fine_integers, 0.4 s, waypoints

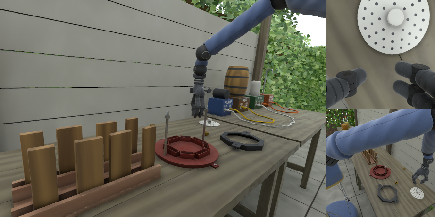R 691 -621 65, 0 1 -100, -65 76 1, 39, tips 0 -32 177, 15 30 178, -15 30 178. Base. Camera 326 368 297, 51 -84 -20, -85 -53 6
69058,-62061,6478,10978,-29434,-119,3887,0,-3168,17673,1517,2968,17806,-1517,2968,17806,0,0,0

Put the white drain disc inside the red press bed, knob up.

67360,-63144,6182,10977,-29429,-120,2219,0,-1946,17372,1517,2060,17606,-1517,2060,17606,-1,0,-1
